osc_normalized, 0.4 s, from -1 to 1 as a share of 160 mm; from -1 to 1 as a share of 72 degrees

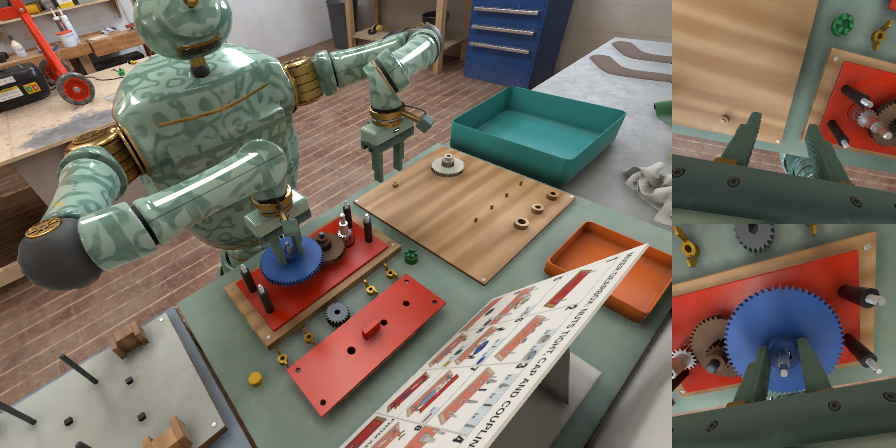R 407 -47 90, 0 0 -100, 0 -100 0, 30. L 407 238 141, 0 0 -100, -1 -100 0, 50. Base. Camera 878 -236 585, -63 41 -66, 63 77 -12

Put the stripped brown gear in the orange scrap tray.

[-0.001, 0.000, 0.168, 0.000, 0.000, 0.000, 0.62, -0.006, -0.256, 0.004, 0.006, -0.084, 0.010, 0.09, 0.000, 0.000, 0.000]
